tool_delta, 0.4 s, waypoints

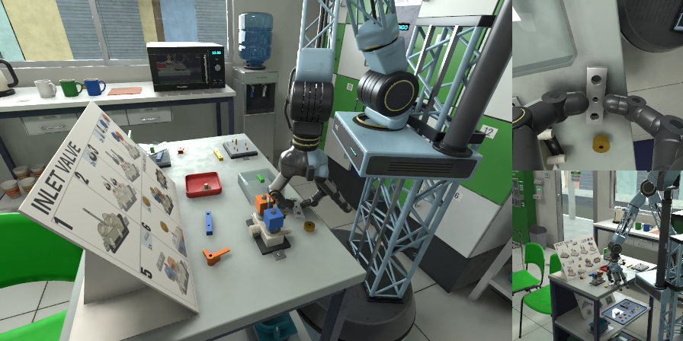R 120 416 530, 1 100 0, 99 -1 10, 14, tips 0 -22 158, 30 121 160, 0 16 160, -30 122 160. Camera 427, 1 50 86, 100 -2 0

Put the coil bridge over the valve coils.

R500501483500500500486t500506497i500489509m500492496r500486509
